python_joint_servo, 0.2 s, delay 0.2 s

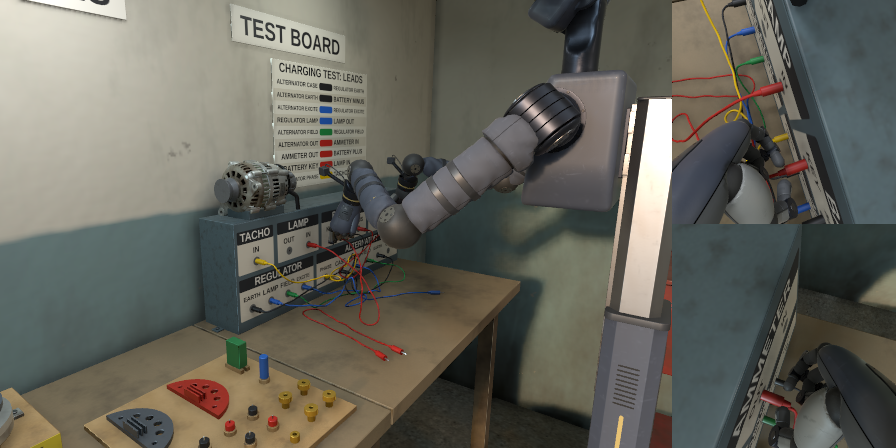R joints 50 32 -52 89 37 -88 148, 641 -184 188, 47 50 -73, -1 -82 -57, 8, tips 16 30 106, 18 64 108, 6 43 71, -10 41 61, -22 40 55. L joints 45 18 -44 87 32 -89 150, 637 81 190, 46 -62 -63, 1 -71 71, 6, tips 16 -33 106, 18 -64 108, 7 -45 62, -10 -43 56, -22 -42 51. Torso joints 812. Base. Camera -129 1115 496, 59 -78 -21, -80 -60 0
right.servo_j([0.871, 0.554, -0.910, 1.551, 0.649, -1.541, 2.577])
right.gripper.move(0.008)
right.move_thumb(0.016, 0.030, 0.106)
right.move_index(0.018, 0.064, 0.108)
right.move_middle(0.006, 0.043, 0.071)
right.move_ring(-0.010, 0.041, 0.061)
right.move_little(-0.022, 0.040, 0.055)
left.servo_j([0.784, 0.319, -0.768, 1.516, 0.561, -1.562, 2.610])
left.gripper.move(0.006)
left.move_thumb(0.016, -0.033, 0.106)
left.move_index(0.018, -0.064, 0.108)
left.move_middle(0.007, -0.045, 0.062)
left.move_ring(-0.010, -0.043, 0.056)
left.move_little(-0.022, -0.042, 0.051)
torso.move(0.812)
base.move(0.000, 0.000, 0.000)

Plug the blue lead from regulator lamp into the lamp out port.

right.servo_j([0.920, 0.710, -0.927, 1.725, 0.782, -1.593, 2.316])
right.gripper.move(0.009)
right.move_thumb(0.017, 0.030, 0.106)
right.move_index(0.017, 0.064, 0.107)
right.move_middle(0.006, 0.043, 0.073)
right.move_ring(-0.010, 0.041, 0.063)
right.move_little(-0.022, 0.040, 0.057)
left.servo_j([0.806, 0.425, -0.814, 1.727, 0.685, -1.665, 2.415])
left.gripper.move(0.008)
left.move_thumb(0.017, -0.031, 0.106)
left.move_index(0.018, -0.063, 0.107)
left.move_middle(0.006, -0.044, 0.071)
left.move_ring(-0.010, -0.040, 0.061)
left.move_little(-0.021, -0.039, 0.057)
torso.move(0.811)
